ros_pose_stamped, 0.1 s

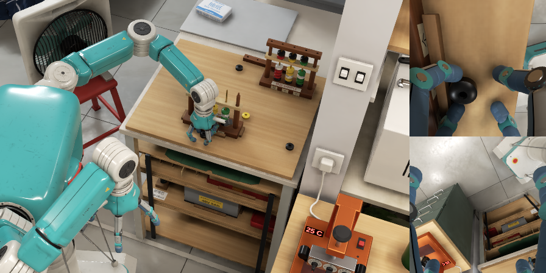R 349 -297 1197, 0 0 -100, 0 100 0, 126, tips 0 -73 123, 72 0 123, 0 72 123, -72 0 123. L 496 320 777, -1 1 -100, 46 -89 -1, 43, tips 0 28 123, 29 0 123, 0 -29 123, -28 0 124. Base. Camera 543 -1028 2349, -2 65 -76, 100 6 3
right_pose: {position: {x: 0.3492, y: -0.2967, z: 1.1973}, orientation: {x: 0.000, y: 1.000, z: 0.000, w: 0.001}}
right_gripper: {position: 0.1261}
right_thumb: {thumb_x: 0.0000, thumb_y: -0.0726, thumb_z: 0.1232}
right_index: {index_x: 0.0724, index_y: 0.0000, index_z: 0.1233}
right_middle: {middle_x: 0.0000, middle_y: 0.0724, middle_z: 0.1233}
right_ring: {ring_x: -0.0724, ring_y: 0.0000, ring_z: 0.1233}
left_pose: {position: {x: 0.4956, y: 0.3198, z: 0.7772}, orientation: {x: -0.972, y: -0.236, z: 0.003, w: 0.004}}
left_gripper: {position: 0.0434}
left_thumb: {thumb_x: 0.0000, thumb_y: 0.0283, thumb_z: 0.1233}
left_index: {index_x: 0.0287, index_y: 0.0000, index_z: 0.1231}
left_middle: {middle_x: 0.0000, middle_y: -0.0286, middle_z: 0.1233}
left_ring: {ring_x: -0.0284, ring_y: 0.0000, ring_z: 0.1238}
base: {forward: 0.0000, left: 0.0000, turn_left: 0.000}

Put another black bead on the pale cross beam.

right_pose: {position: {x: 0.3492, y: -0.2963, z: 1.1975}, orientation: {x: 0.000, y: 1.000, z: 0.000, w: 0.001}}
left_pose: {position: {x: 0.4964, y: 0.3231, z: 0.7752}, orientation: {x: -0.972, y: -0.237, z: 0.004, w: 0.003}}
left_gripper: {position: 0.0354}
left_thumb: {thumb_x: 0.0000, thumb_y: 0.0233, thumb_z: 0.1233}
left_index: {index_x: 0.0236, index_y: 0.0000, index_z: 0.1231}
left_middle: {middle_x: 0.0000, middle_y: -0.0236, middle_z: 0.1233}
left_ring: {ring_x: -0.0214, ring_y: 0.0000, ring_z: 0.1228}
base: {forward: -0.0002, left: 0.0000, turn_left: 0.000}
